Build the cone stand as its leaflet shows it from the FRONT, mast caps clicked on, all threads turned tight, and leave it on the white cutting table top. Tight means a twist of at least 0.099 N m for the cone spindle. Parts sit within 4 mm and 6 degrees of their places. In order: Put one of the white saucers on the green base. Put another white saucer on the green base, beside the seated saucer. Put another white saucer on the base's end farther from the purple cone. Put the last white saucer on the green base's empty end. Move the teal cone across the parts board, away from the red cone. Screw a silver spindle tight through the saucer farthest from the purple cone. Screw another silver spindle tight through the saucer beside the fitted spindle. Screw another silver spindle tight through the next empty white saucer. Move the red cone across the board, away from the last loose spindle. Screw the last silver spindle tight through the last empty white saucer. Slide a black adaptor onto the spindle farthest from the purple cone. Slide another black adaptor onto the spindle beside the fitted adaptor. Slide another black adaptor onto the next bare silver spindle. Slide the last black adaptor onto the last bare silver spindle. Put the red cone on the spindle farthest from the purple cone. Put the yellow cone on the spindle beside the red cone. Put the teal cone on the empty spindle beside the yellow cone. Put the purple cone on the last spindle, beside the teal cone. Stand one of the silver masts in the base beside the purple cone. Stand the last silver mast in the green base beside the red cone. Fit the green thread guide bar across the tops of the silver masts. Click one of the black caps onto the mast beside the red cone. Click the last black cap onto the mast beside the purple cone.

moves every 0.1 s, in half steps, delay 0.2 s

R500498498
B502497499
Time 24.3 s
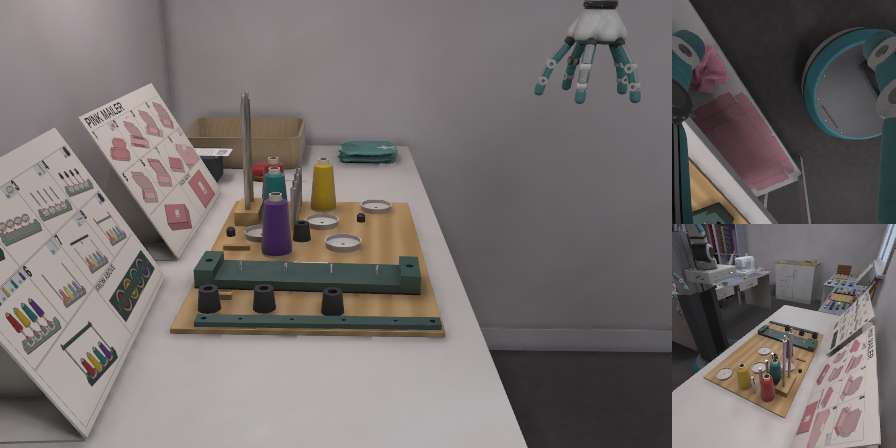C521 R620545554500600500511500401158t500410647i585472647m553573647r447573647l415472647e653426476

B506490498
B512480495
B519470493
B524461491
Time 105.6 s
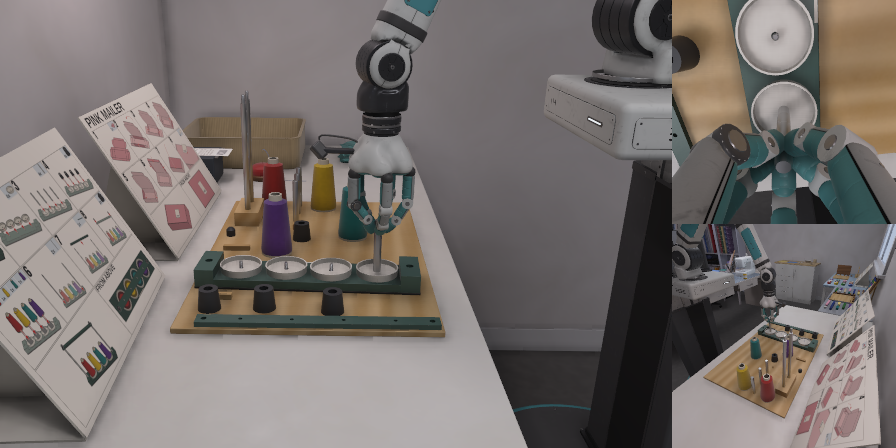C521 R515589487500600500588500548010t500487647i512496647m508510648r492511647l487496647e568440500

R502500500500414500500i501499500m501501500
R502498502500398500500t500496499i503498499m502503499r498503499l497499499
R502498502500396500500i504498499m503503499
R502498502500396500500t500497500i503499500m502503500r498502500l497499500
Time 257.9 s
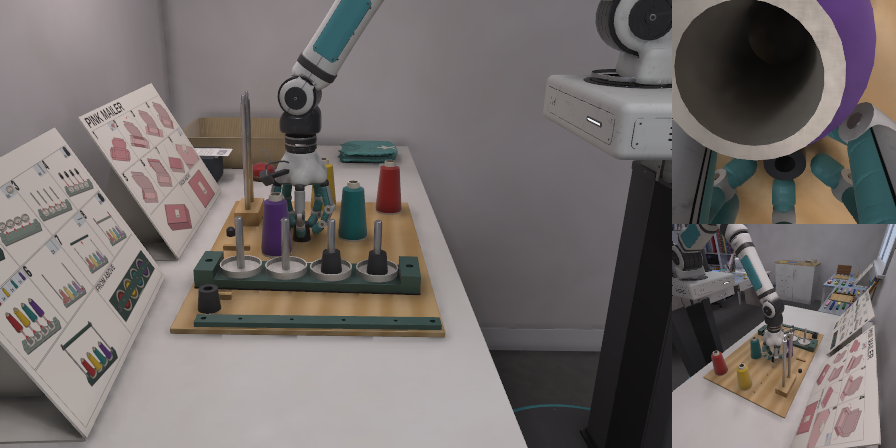C521 R482608536500600500501500600041t500472647i527491647m517523647r483523646l472491647e545466526

Rt500506500i495501500m497495500r503496500l505502500
Rt500506500i495501500m497495500l505502500
Rt500506500i495502500m496495500r503496500l505502500
Rt500506500i495502500m496495500r503496500l506502500
Rt500504500i495502500m496495500r503496500l506502500
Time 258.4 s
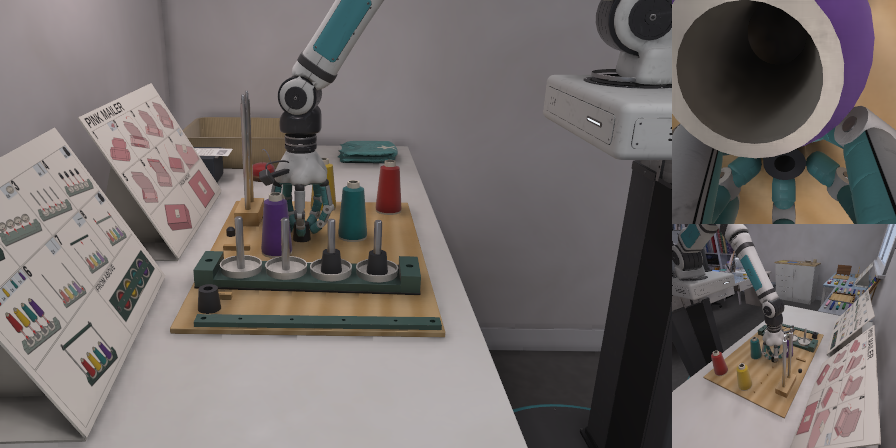C521 R482608536500600500501500600031t500478647i523492647m514519647r486520647l477493647e545466526

Rt500500499i495502500m499499499r500500499l501500499
Rt500505497i496501498m496494496r503496497l506502497
Rt500510495i491503494m492489493r507491494l511504494
Rt500513494i486504491m490485491r510486492l517506491
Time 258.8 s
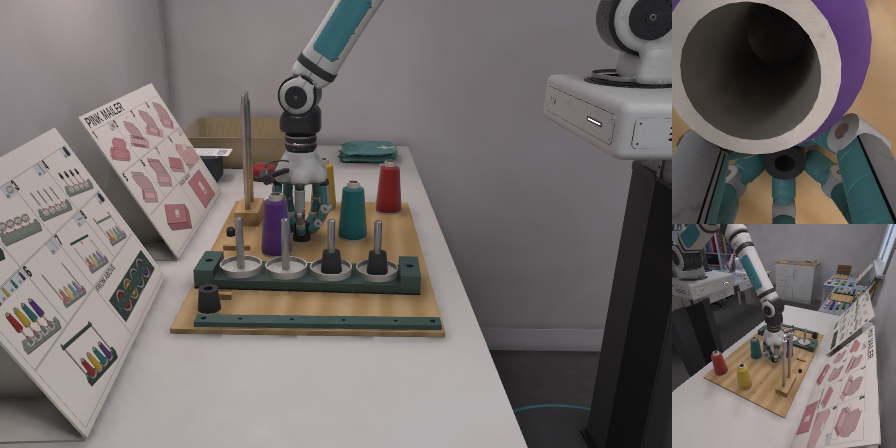C521 R482608536500600500501500600028t500479648i520494648m513518648r486518647l479493648e545466526

R502482498t500513494i485504492m489485491r510486492l517506491
R501456494r510487492
R500428488
R501412480
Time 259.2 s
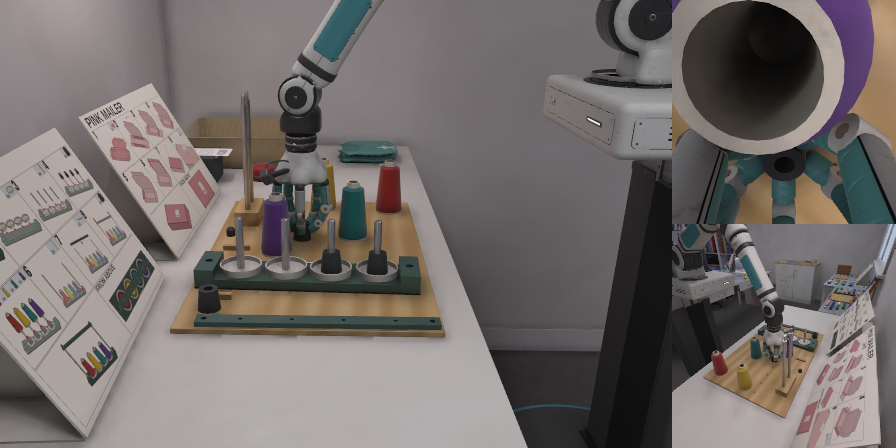C521 R482606536500600500501500600025t500481647i519494646m512517647r487517646l481494647e547463525

R500402476
R499402471
R498410463
R498426451498498498500
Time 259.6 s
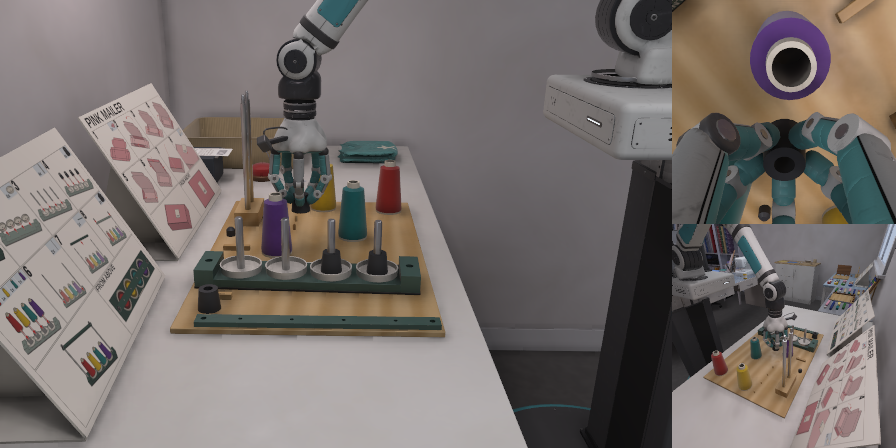C521 R482587531499600500501500600025t500481647i518494646m512517647r487517646l481494647e555451521

R496450437
R494474424
R494492412500498500500
R491498405
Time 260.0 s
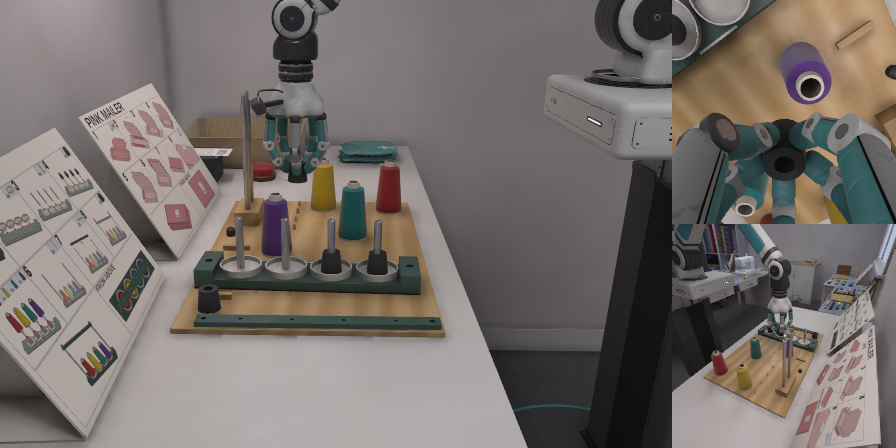C521 R481573519500600500501500600025t500481647i518494646m512517647r487517646l481494647e559446515

R492502403
R493510410
R496520426
R498528451
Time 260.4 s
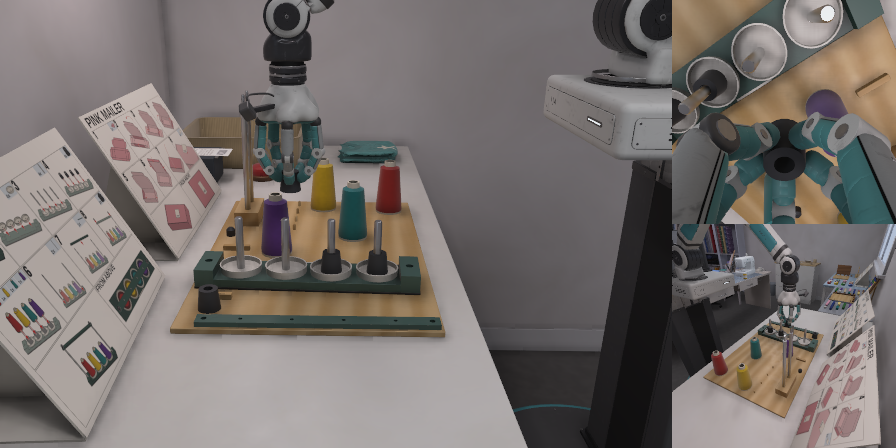C521 R479574499500600500500500600025t500481647i518494646m512517647r487517646l481494647e558448506

R500526474m490484490l516506491
R502512490498498502500
hold
hold
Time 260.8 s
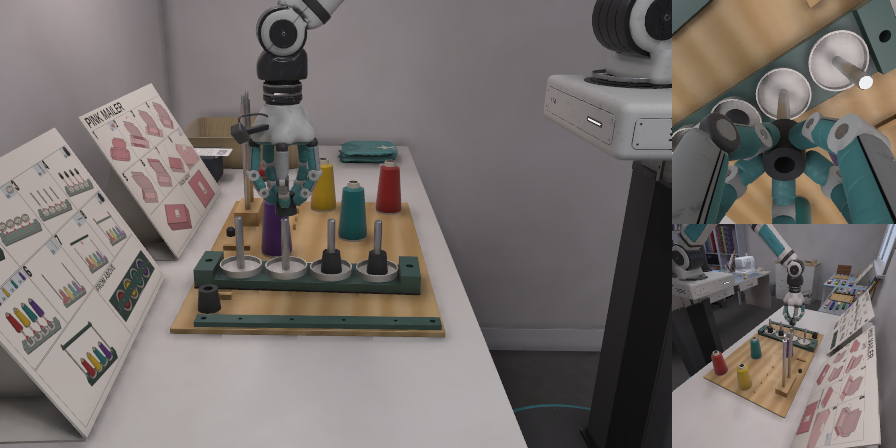C521 R478579489500600500500500600025t500481647i518494646m512517647r487517646l481494647e555451502

hold
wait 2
R501498504
hold
hold
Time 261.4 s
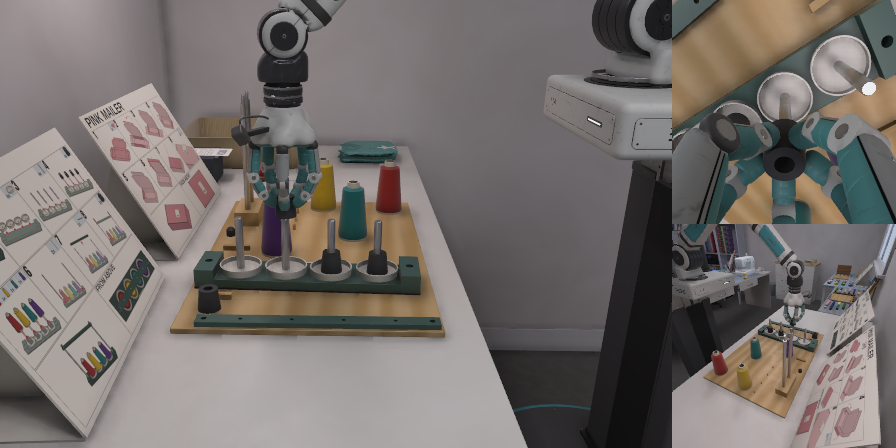C521 R478579489500600500499500600025t500481647i518494646m512517647r487517646l481494647e555451502

hold
R502498500
R500500498
R500502498
R502504500
R502504502
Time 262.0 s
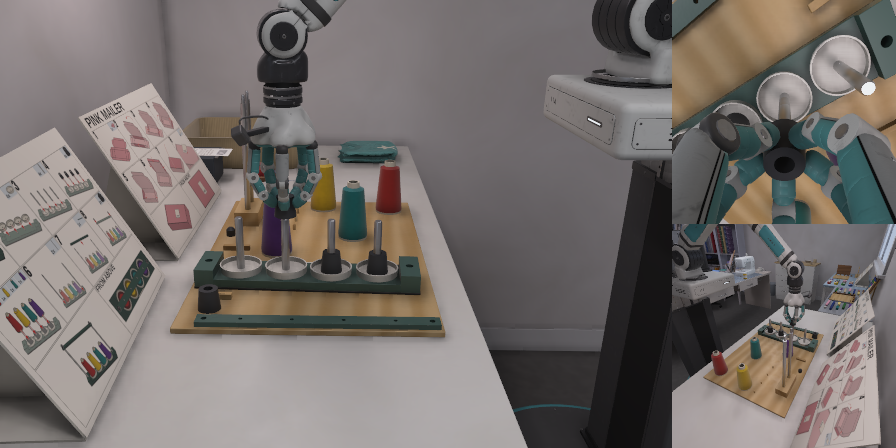C521 R478579489500600500499500600025t500481647i518494646m512517647r487517646l481494647e555451502

R502504502
R502506502
R502506502
R502506502
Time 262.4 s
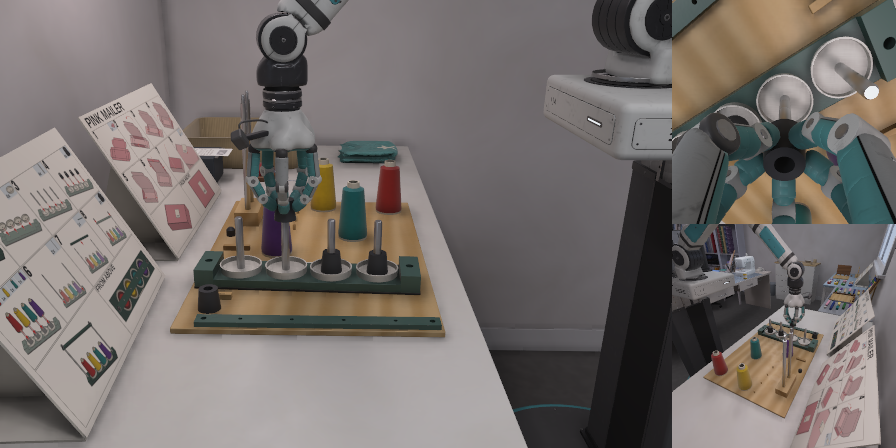C521 R478581489500600500499500600025t500481647i518494646m512517647r487517646l481494647e554452502

R502504502
R502504502
hold
hold
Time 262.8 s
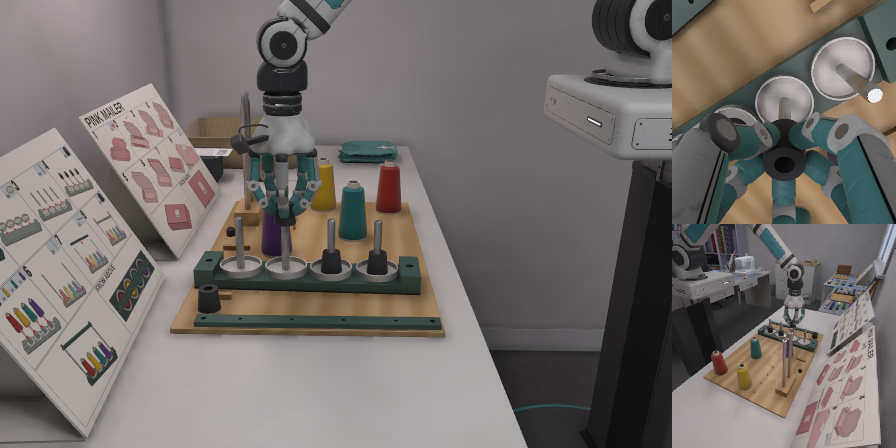C521 R478583489500600500499500600025t500481647i518494646m512517647r487517646l481494647e554453502

Rl516507490
hold
R502512500
R502538500
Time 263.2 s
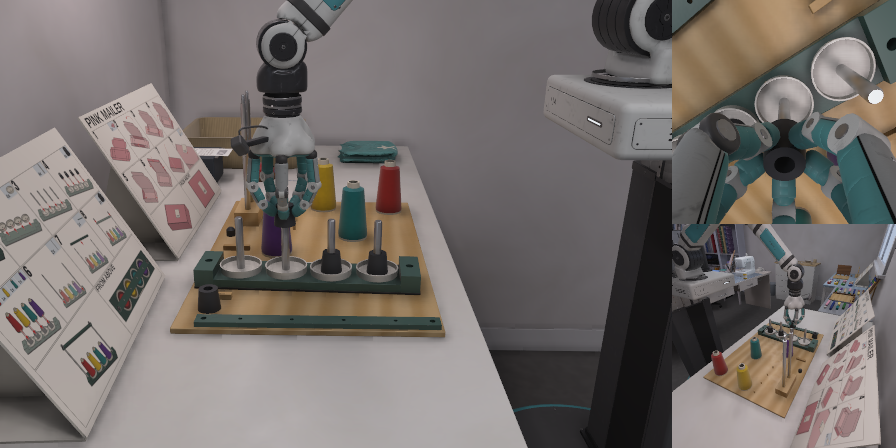C521 R478583489500600500499500600025t500481647i519494646m512517647r487517646l481494647e554453502

R502562502
R502570502
R504564503
R502548500
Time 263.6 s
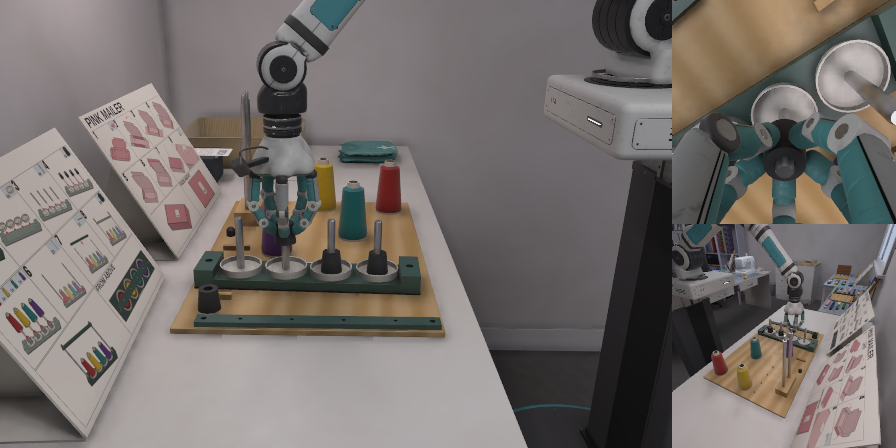C521 R478595489500600500499500600025t500481647i519494646m512517647r488517646l481494647e549460501

R502530502
R502516502
R502506502
hold
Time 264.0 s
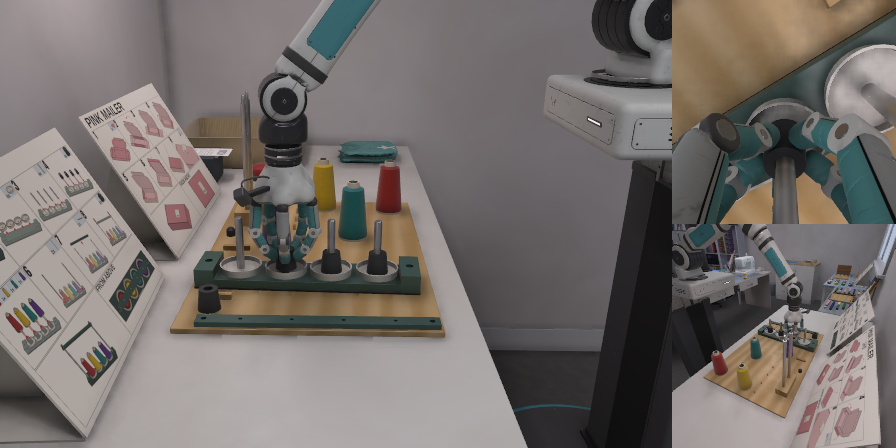C521 R478603489500600500499500600025t500481647i519494646m512517647r488517646l481494647e546465501

hold
Rt500509496i489503494m492488493r507490495l512505494
R502500502500502500500t500503498i496501498m497496498r502497498l504502498
Rt500499500i501500500m500501500r500501500l499500500
R502500500500502500500
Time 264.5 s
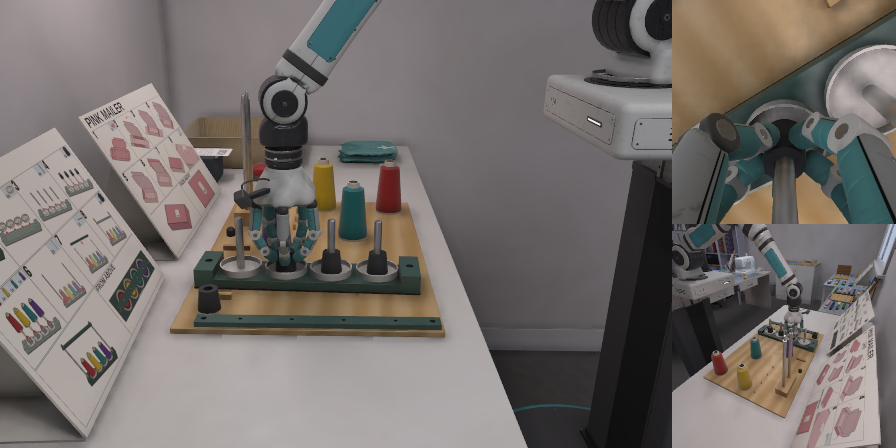C521 R478603489500600500499500600025t500481647i519494646m512517647r487518646l480494647e546465501

R502498500m500501500r500501500
R502492502t500499500i501500500m501500500r499500500l500500499
R500464500500498500500t500497500i503499500m502502500r498502500l497499500
R498432498t500492500i507497500m504505499r496505500l493498500
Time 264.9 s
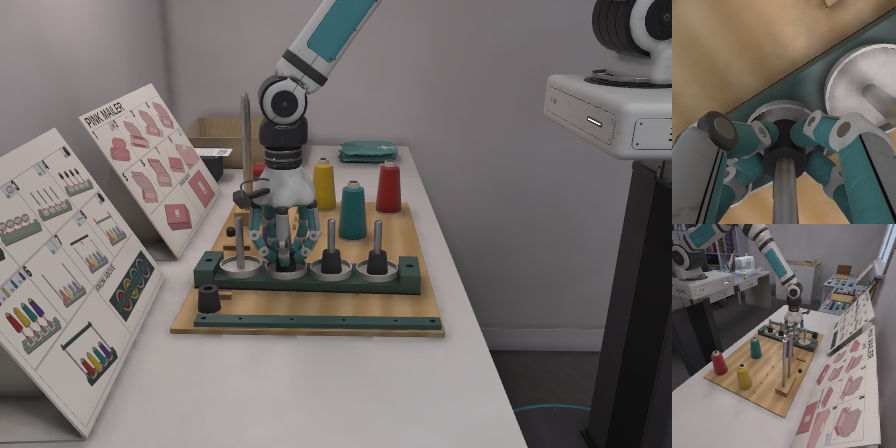C521 R478603489500600500500500600029t500479647i520494647m513519648r486519647l479494647e546464500

R495408495l494498500
R491402492t500495499m502503499
R479420482r500501500l499499500
R468448472r501499500
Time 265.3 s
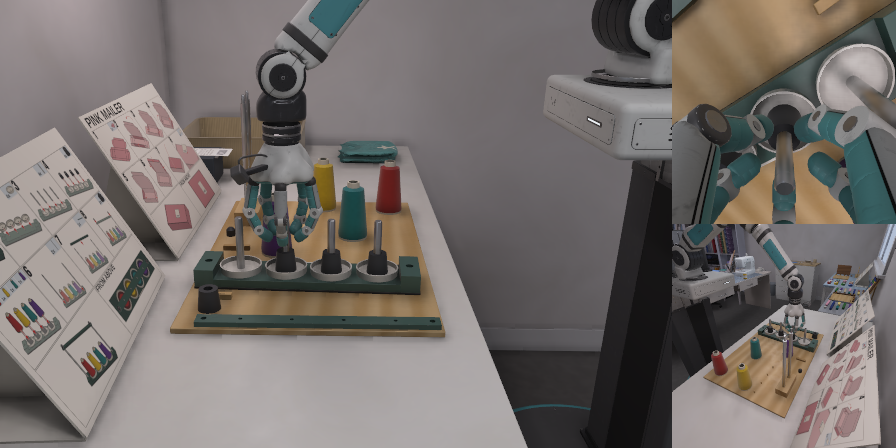C521 R476585487500600500499500600042t500472647i527491647m517523647r483524647l473492647e552455501

R454482460500502498500
R441508450500504500500r500499500
R438538445500504500500t500501500
R440558446
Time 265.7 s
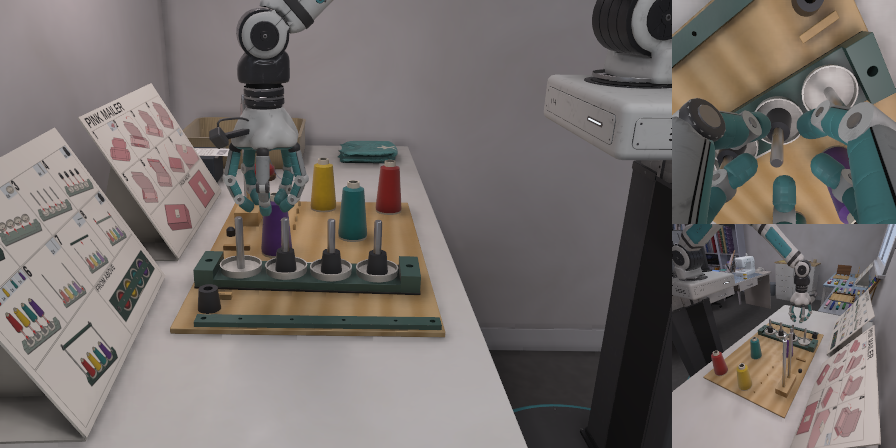C521 R468579480500600500500500600042t500471646i527491647m517523646r484523647l473491647e549461497

R445570450500502500500
R450568457500504502500
R463562468
R475550478
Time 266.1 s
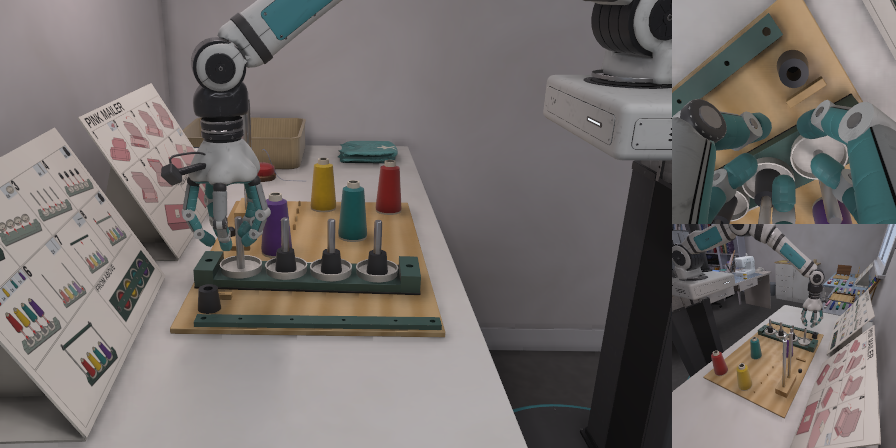C521 R455592469501600501503499600041t500472646i527491647m517523646r483523647l473491647e540482491

R489528490
R498508498498500502500
hold
R502496502
